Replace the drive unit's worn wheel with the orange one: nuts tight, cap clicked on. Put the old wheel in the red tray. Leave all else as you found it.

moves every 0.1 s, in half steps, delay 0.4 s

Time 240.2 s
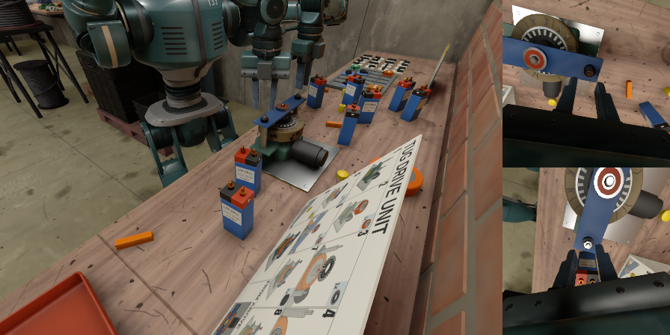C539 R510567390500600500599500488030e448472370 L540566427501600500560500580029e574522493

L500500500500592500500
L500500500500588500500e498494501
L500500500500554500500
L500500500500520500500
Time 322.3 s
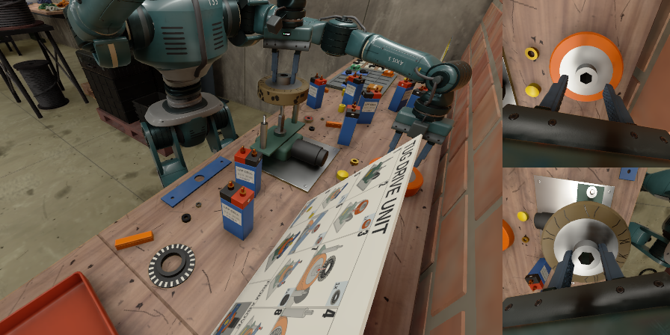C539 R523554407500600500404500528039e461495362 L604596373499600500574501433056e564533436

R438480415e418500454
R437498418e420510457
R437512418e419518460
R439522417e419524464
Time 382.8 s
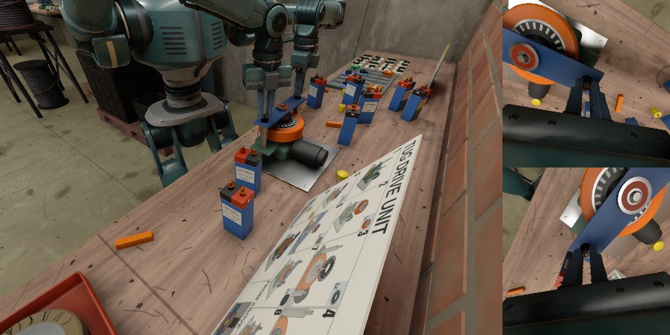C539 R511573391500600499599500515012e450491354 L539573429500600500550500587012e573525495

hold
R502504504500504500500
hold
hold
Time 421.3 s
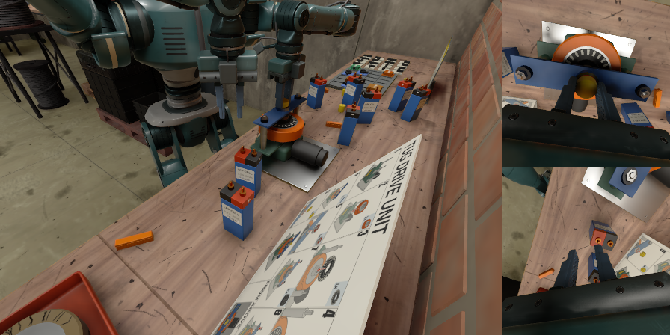C539 R491561367500600500600500507028e421488341 L525573409500600500564500577031e575526465

L500492500
L500492500
L500492500
L500498500
L500504500
L500510500
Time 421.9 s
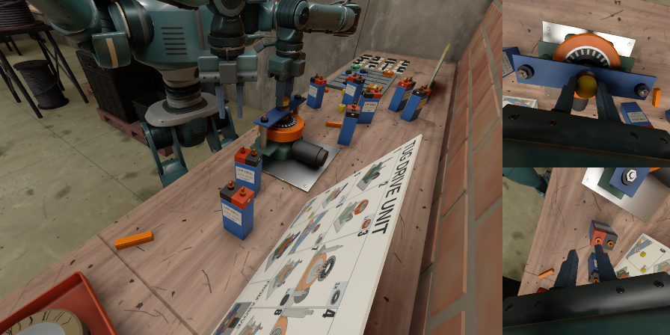C539 R491561367500600500600500507028e421488341 L525572409500600500564500577031e575526465

L500512500
L500516500
L500518500
L500520500
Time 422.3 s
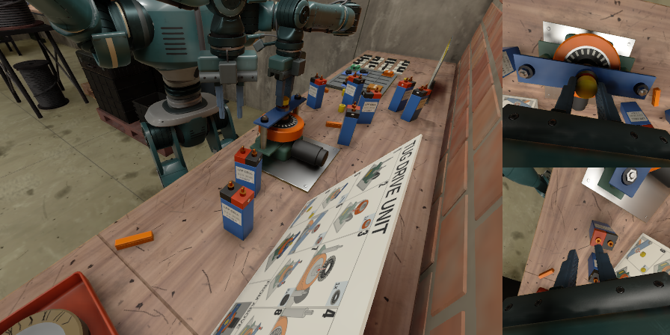C539 R491561367500600500600500507028e421488341 L525572409500600500564500577031e575525465

L500528500
L500532500
L500536500
L500540500
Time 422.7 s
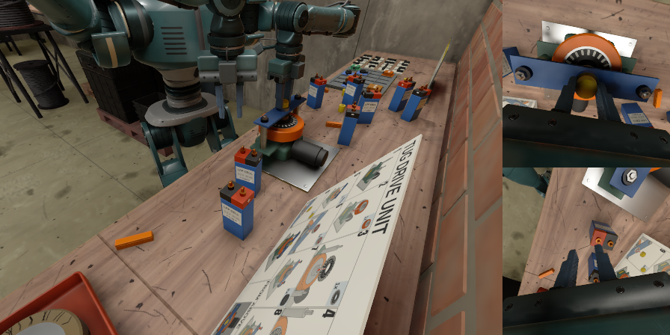C539 R491561368500600499600500507028e421488341 L525574409501600500564500577031e575527465

L500542500
hold
L504502498500500500500
hold
hold
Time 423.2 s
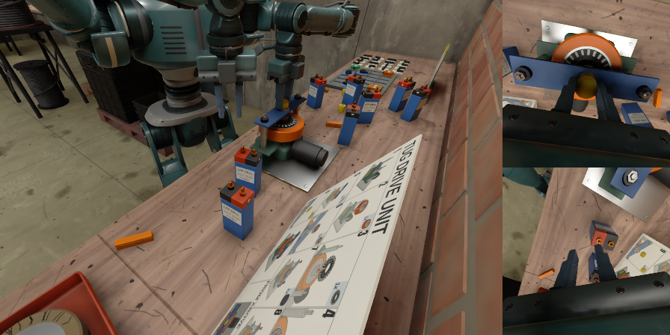C539 R490561368500600499600500507028e422488341 L525574409501600499564500577031e575527465

hold
hold
L503500496501500502500
hold
hold
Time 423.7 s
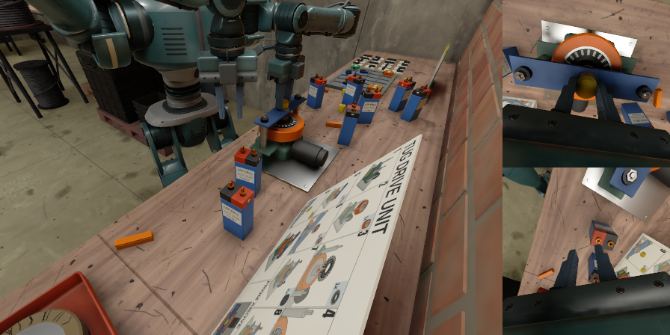C539 R491561368500600500600500507028e421489341 L525574409501600500564500577031e575527465

L503498496500500500515
hold
hold
R500502500
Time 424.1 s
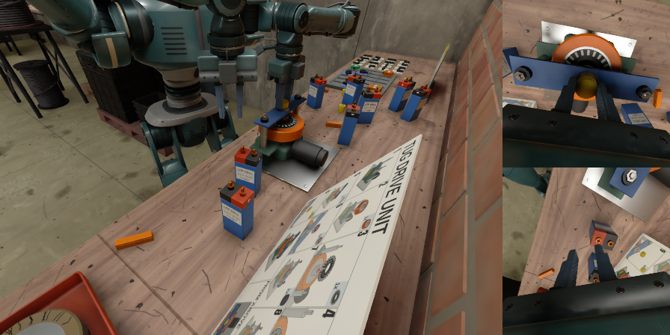C539 R491561368500600499600500507028e421488341 L525574409500600500564500577031e575527465

hold
hold
L500496500
L499490503
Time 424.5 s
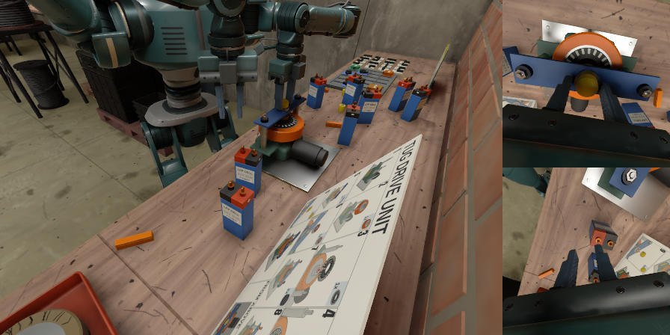C539 R491561367500600500600500507028e421488341 L525574409500600500564500577046e575527465

L497482504498500501500
L497478504
L499480503
L498486501
hold
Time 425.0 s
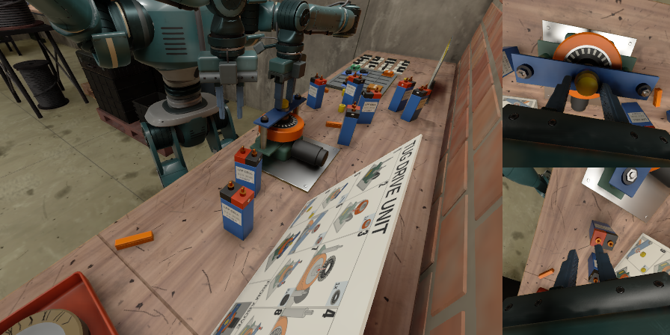C539 R491561367500600500600500507028e421488341 L525573409500600500564500577046e575526465

hold
L500500500500500500460
L500500500500500500460
L500500500500500500460
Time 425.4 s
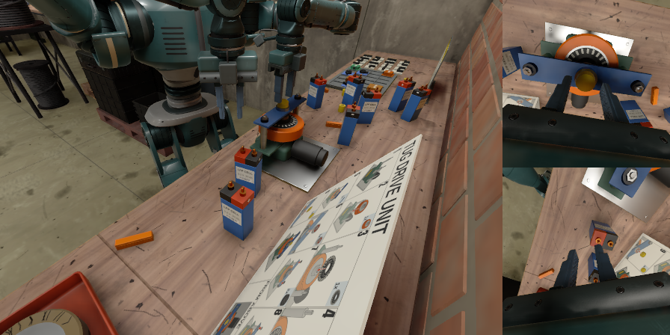C539 R491561367500600500600500507028e421488341 L524569409500600500564500577046e575524465

L500500500500500500466
hold
hold
hold
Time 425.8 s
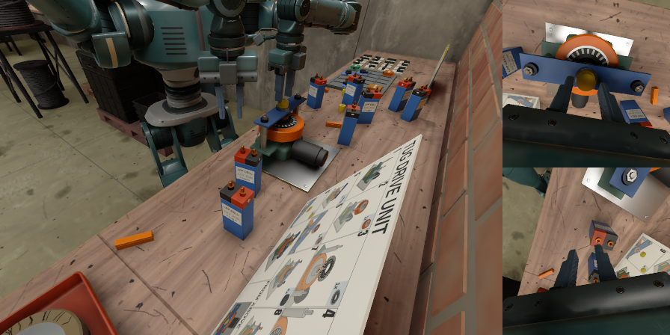C539 R491561367500600500600500507028e421488341 L524568409500600500564500577034e575524465

hold
hold
L500502500
L500506500
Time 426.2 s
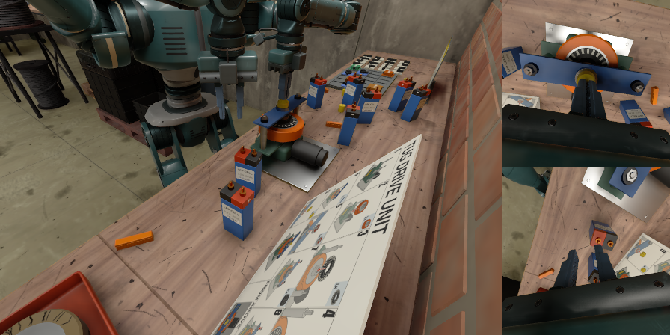C539 R491561367500600500600500507028e421488341 L524568409500600500564500577000e575524465

L500510500
L500512500
L500516500
L500522500
L500528500
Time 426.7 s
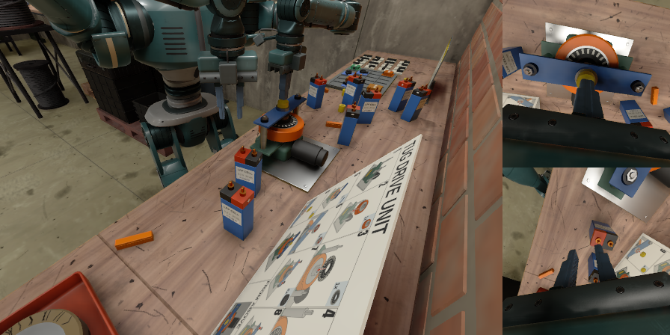C539 R491561367500600500600500507028e421488341 L524569409500600500564500577000e575525465

L500534500
L500536500
L500538500
hold
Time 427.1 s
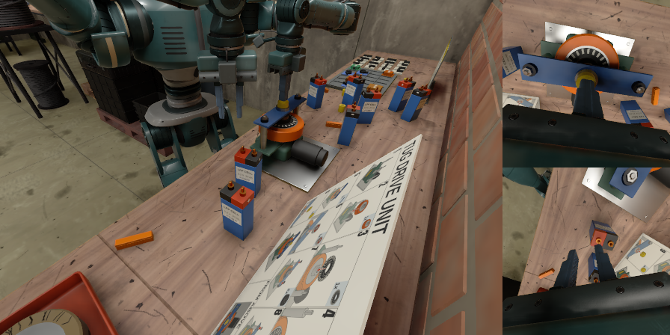C539 R491561368500600499600500507028e422488341 L524569409500600499564501577000e575525465

hold
L500534500
L500528500
L500516500
L500506500
L500500500
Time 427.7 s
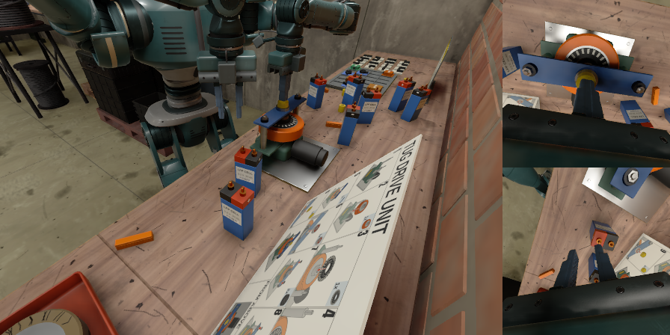C539 R490561368500600499600500507028e422488341 L524570409501600499564500577000e575525465

L500496500500500500540
L500494500500500500540
L500496500498500501540
hold
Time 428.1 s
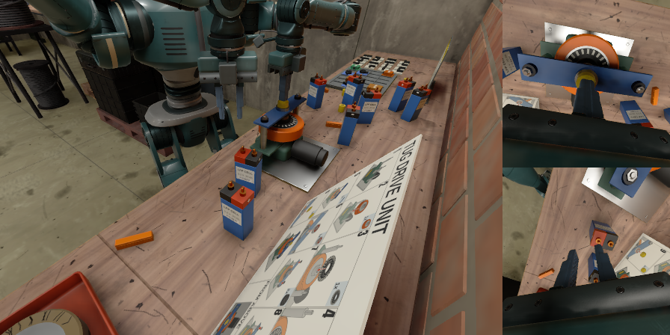C539 R491561367500600500600500507028e421489341 L524569409500600500564500577000e575525465

L500502500500500500500
hold
L500500500
hold
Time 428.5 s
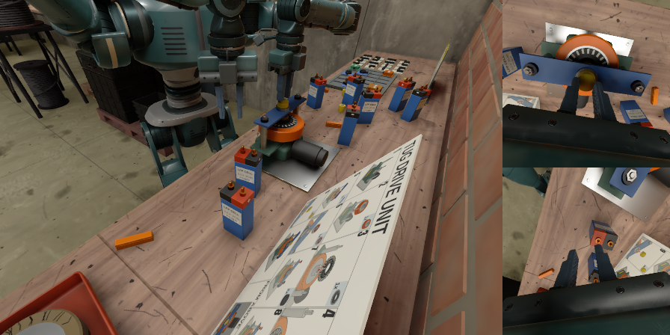C539 R491561367500600500600500507028e421488341 L524569409500600500564501577026e575525465

hold
L500504500
L500506500
L500512500
L500516500
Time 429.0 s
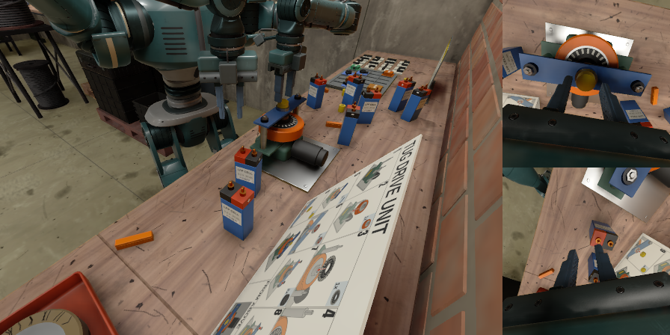C539 R491561367500600500600500507028e421488341 L524569409500600500564500577044e575525465

L500518500
L500516500
L500512500
L500508500
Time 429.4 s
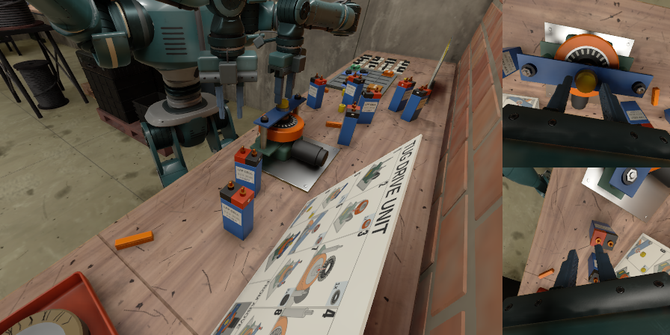C539 R491561367500600500600500507028e421488341 L524570409500600500564500577044e575526465

hold
hold
L500500500500500500460
L500500500500500500460
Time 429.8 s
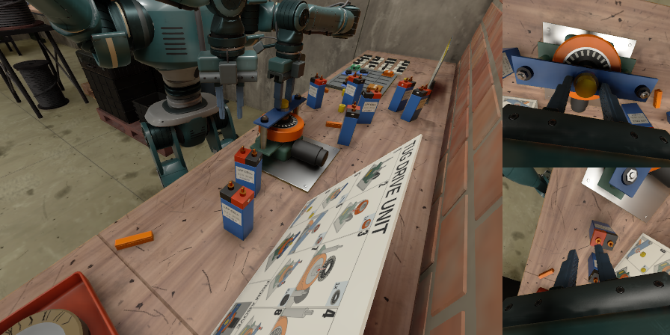C539 R491561367500600500600500507028e421488341 L524573409500600500564500577044e575527465

L500500500500500500461
hold
hold
hold
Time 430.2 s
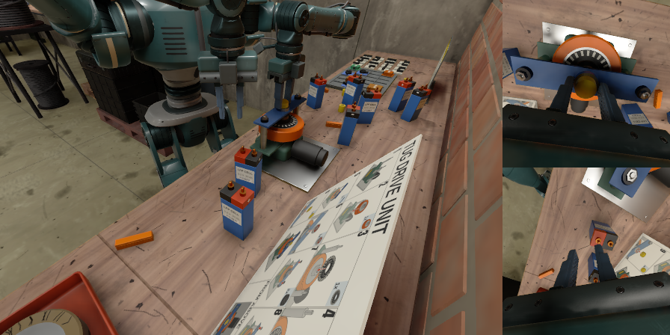C539 R491561367500600500600500507028e421488341 L524574409500600500564500577034e575527465

hold
hold
L503500501
hold
hold
hold
L503498501
hold
hold
L503500501
L503502501500500500515
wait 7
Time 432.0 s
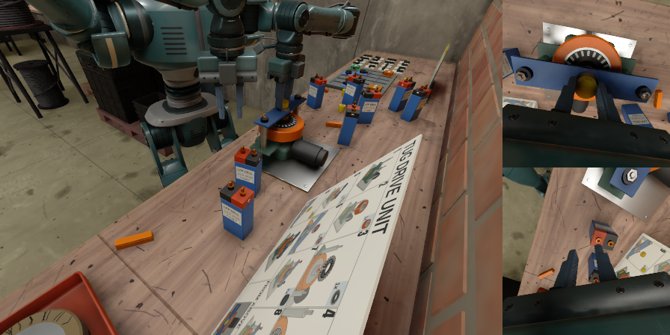C539 R491561367500600500600500507028e421488341 L524574409499600500564501577031e575527465

L500498500
L500492500
L500484500
L500474500
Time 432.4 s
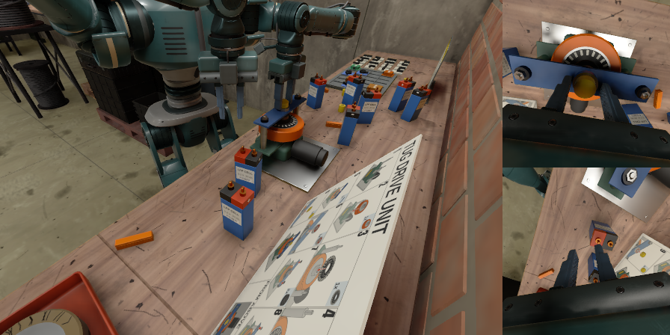C539 R491561367500600500600500507028e422488341 L525574409499600500564501577046e575528466

L504464503
L520458507e501472518
L537458514
L558464523
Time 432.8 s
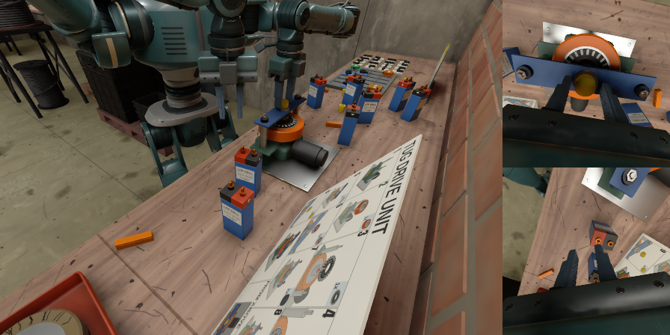C539 R491561367500600500600500507028e421488341 L525572409499600500564501577046e575527466

L575474530
L590482535
L595486537
L597486536
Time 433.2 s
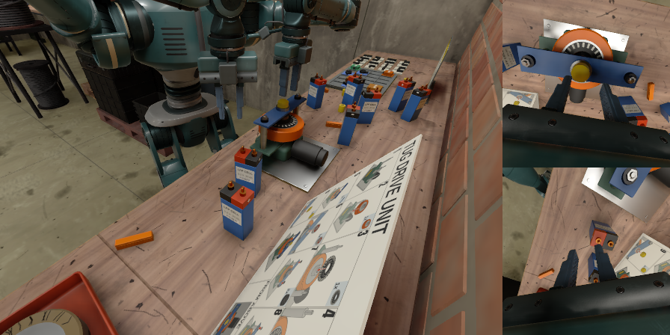C539 R491561367500600500600500507028e421489341 L529564411500600500564500577046e575522469

L595486537499500498500
L596486539
L595486537e487494543
L585488531
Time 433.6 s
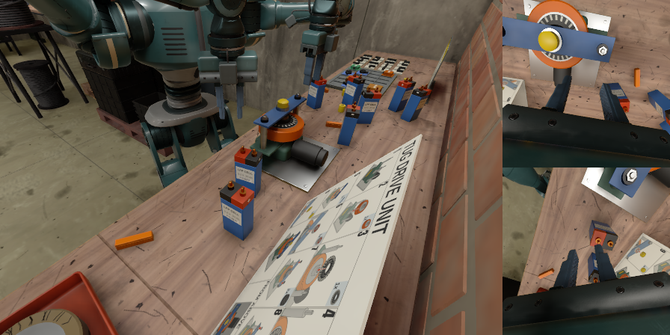C539 R491561367500600500600500507028e421489341 L548559418499600500564501577046e575522486

L571490525
L549494519
L532496512
L514498504
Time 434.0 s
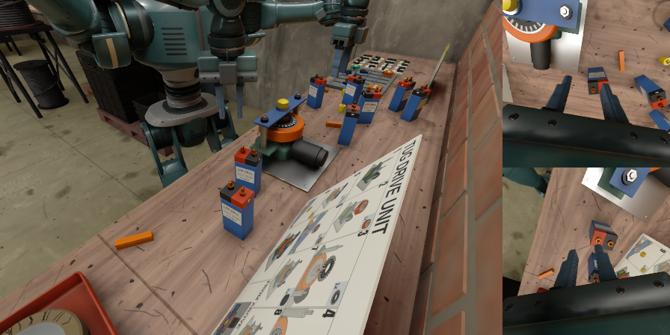C539 R491561367500600500600500507028e421489341 L568556426499600500564501577046e572522499

hold
L500500500
L500500500
hold
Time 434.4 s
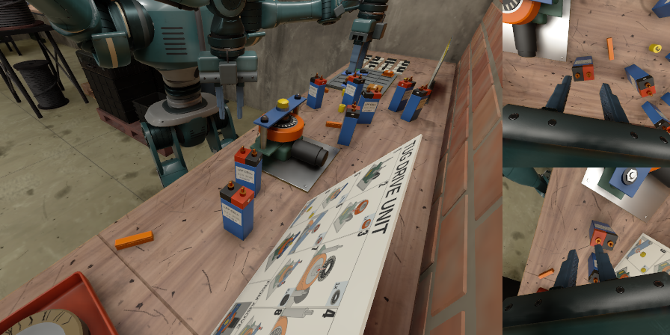C539 R491561367500600500600500507028e421488341 L580554431500600500564501577046e571522502

hold
hold
hold
hold
